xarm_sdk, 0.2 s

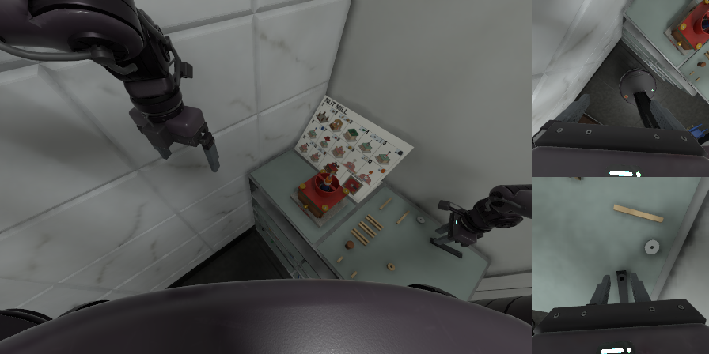R 310 -652 62, 0 0 -100, 80 -60 0, 36. L 393 147 441, 0 0 -100, -34 -94 0, 110. Base. Camera 127 -7 741, 58 -2 -82, -4 -100 0
right.set_servo_cartesian([310.0, -651.9, 61.9, -179.7, 0.0, 53.3])
right.set_gripper_position(275)
left.set_servo_cartesian([393.3, 146.8, 440.7, -179.9, 0.2, -19.9])
left.set_gripper_position(850)
base.move(0.0, 0.0, 0.0)

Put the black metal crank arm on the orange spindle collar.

right.set_servo_cartesian([305.3, -660.4, 56.6, -180.0, 0.1, 53.1])
left.set_servo_cartesian([393.6, 147.5, 440.5, -180.0, 0.2, -19.9])
base.move(-0.1, 0.0, 0.0)
